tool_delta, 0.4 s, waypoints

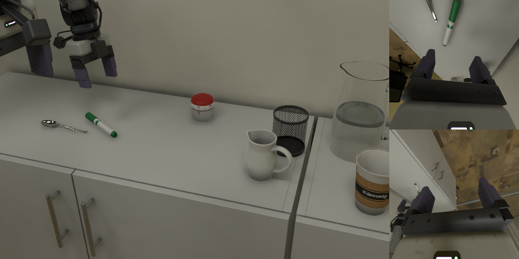R -259 283 580, 0 100 0, -53 0 -85, 94. L -256 514 1063, 16 98 -15, 65 1 76, 74. Camera 652, -1 54 84, 100 2 0

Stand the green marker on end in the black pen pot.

R500500500 L554490555504473517476
